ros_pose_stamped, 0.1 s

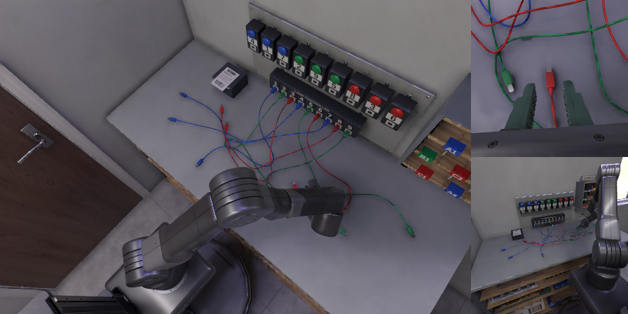R 570 -193 92, 36 59 -73, 85 -52 0, 30. Base. Camera 229 -345 1145, 25 37 -90, 66 -74 -12
pose: {position: {x: 0.5699, y: -0.1928, z: 0.0925}, orientation: {x: -0.812, y: -0.453, z: -0.322, w: 0.181}}
gripper: {position: 0.0301}
base: {forward: 0.0000, left: 0.0000, turn_left: 0.000}

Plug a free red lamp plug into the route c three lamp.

pose: {position: {x: 0.5707, y: -0.1909, z: 0.0916}, orientation: {x: -0.808, y: -0.450, z: -0.333, w: 0.187}}
